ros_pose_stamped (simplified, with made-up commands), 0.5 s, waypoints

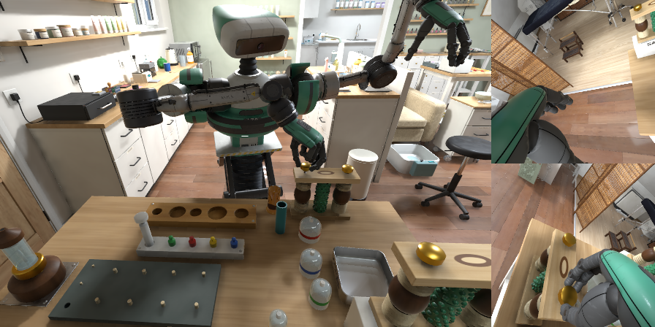R 409 96 183, 1 0 -100, 53 85 1, 22, tips 14 28 124, 24 66 125, 6 65 126, -10 42 56, -22 41 51. L 342 447 432, 0 0 -100, -95 -30 0, 96, tips 15 12 123, 21 -106 124, 4 -106 125, -13 -107 122, -28 -104 102. Base. Camera 949 -157 530, -85 13 -51, 17 99 -2
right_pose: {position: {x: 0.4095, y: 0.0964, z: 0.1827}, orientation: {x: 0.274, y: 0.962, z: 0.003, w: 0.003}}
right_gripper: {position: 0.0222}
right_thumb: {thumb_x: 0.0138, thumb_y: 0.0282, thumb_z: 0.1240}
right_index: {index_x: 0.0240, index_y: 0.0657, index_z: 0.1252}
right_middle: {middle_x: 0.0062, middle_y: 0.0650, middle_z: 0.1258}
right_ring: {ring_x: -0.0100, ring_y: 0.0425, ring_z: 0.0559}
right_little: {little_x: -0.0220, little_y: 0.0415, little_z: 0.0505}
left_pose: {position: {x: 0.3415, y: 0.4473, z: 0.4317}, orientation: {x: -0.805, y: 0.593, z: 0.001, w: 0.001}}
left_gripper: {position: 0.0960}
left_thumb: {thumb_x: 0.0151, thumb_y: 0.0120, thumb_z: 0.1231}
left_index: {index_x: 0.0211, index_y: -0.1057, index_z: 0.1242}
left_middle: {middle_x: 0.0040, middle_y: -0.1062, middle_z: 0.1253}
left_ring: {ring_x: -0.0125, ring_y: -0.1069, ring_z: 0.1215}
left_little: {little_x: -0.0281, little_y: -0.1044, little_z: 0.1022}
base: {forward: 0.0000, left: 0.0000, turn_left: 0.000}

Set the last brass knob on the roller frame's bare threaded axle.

right_pose: {position: {x: 0.4103, y: 0.0967, z: 0.1758}, orientation: {x: 0.274, y: 0.962, z: 0.002, w: 0.002}}
right_gripper: {position: 0.0075}
right_thumb: {thumb_x: 0.0161, thumb_y: 0.0490, thumb_z: 0.1173}
right_index: {index_x: 0.0225, index_y: 0.0569, index_z: 0.1226}
right_middle: {middle_x: 0.0056, middle_y: 0.0543, middle_z: 0.1214}
right_ring: {ring_x: -0.0100, ring_y: 0.0431, ring_z: 0.0558}
right_little: {little_x: -0.0217, little_y: 0.0415, little_z: 0.0504}
left_pose: {position: {x: 0.3421, y: 0.4476, z: 0.4311}, orientation: {x: -0.805, y: 0.593, z: 0.001, w: 0.001}}
base: {forward: -0.0001, left: 0.0000, turn_left: 0.000}
